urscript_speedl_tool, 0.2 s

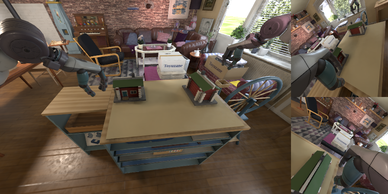R 532 281 625, 0 100 0, -5 0 100, 21, tips 21 29 153, 23 87 154, 9 54 93. L -225 288 369, 0 100 0, -57 0 -82, 31, tips 21 -32 153, 30 -83 155, 6 -83 155. Base. Head -6 42. Camera 1421, 0 67 74, 100 0 0

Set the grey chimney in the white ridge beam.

speedl(in_tool([-0.006, -0.004, 0.012, 0.00, 0.00, 0.00]), a=5) # right
rq_move(211) # right
set_thumb([0.000, 0.000, 0.000]) # right
set_index([0.000, 0.000, 0.000]) # right
set_middle([0.000, 0.000, 0.000]) # right
speedl(in_tool([0.000, 0.000, 0.000, 0.00, 0.00, 0.00]), a=5) # left
rq_move(189) # left
set_thumb([0.000, 0.000, 0.000]) # left
set_index([0.000, 0.000, 0.000]) # left
set_middle([0.000, 0.000, 0.000]) # left
set_base([0.000, 0.000, 0.00])
set_head([0.00, 0.00])
